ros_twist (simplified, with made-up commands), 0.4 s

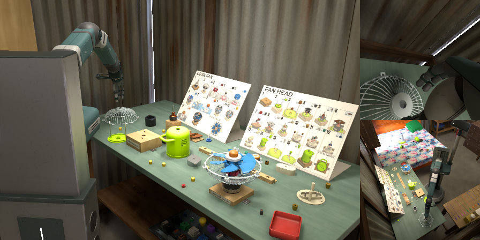R 808 11 124, 0 0 -100, 100 0 0, 60, tips 15 10 124, 21 84 125, 4 86 125. Base. Camera -898 -453 615, 94 7 -33, 7 -100 0

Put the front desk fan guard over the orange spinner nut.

twist: {linear: {x: 0.027, y: 0.002, z: -0.104}, angular: {x: 0.00, y: 0.00, z: 0.00}}
gripper: {position: 0.062}
thumb: {thumb_x: 0.000, thumb_y: -0.008, thumb_z: 0.000}
index: {index_x: -0.001, index_y: 0.004, index_z: 0.000}
middle: {middle_x: 0.000, middle_y: 0.000, middle_z: 0.000}
cmd_vel: {linear: {x: 0.000, y: 0.000}, angular: {z: 0.000}}
